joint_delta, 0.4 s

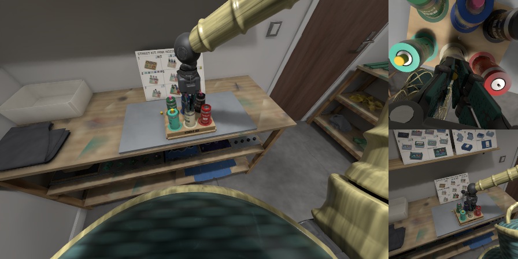R joints 144 19 46 117 -47 -56 54, 593 1 998, 1 0 -100, 18 -98 0, 8. Torso joints 534. Camera 127 -3 1379, 65 -2 -76, -4 -100 0

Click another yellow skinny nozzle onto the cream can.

R503501501500504497497492
